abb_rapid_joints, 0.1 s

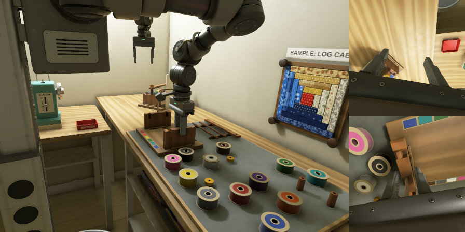R joints 91 14 -122 117 -61 -13 -167, 402 -130 902, 0 0 -100, 7 100 0, 32. L joints 125 45 -122 122 -73 18 -131, 450 320 1125, 0 0 -100, -92 39 0, 76. Torso joints 828. Base. Camera -32 -771 1206, 51 80 -31, 85 -52 4
T_ROB_R: MoveAbsJ [90.9,14.4,-121.7,116.6,-61.1,-12.9,-167.2], vmax, fine, tool0;
T_ROB_R: g_MoveTo 31.9;
T_ROB_L: MoveAbsJ [125.1,45.2,-121.7,121.7,-72.5,17.6,-130.7], vmax, fine, tool0;
T_ROB_L: g_MoveTo 76.0;
Set_torso [827.8];
Set_base [0.0,0.0,0.0];

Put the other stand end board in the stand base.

T_ROB_R: MoveAbsJ [90.9,14.4,-121.7,116.5,-61.1,-12.9,-167.2], vmax, fine, tool0;
T_ROB_R: g_MoveTo 40.4;
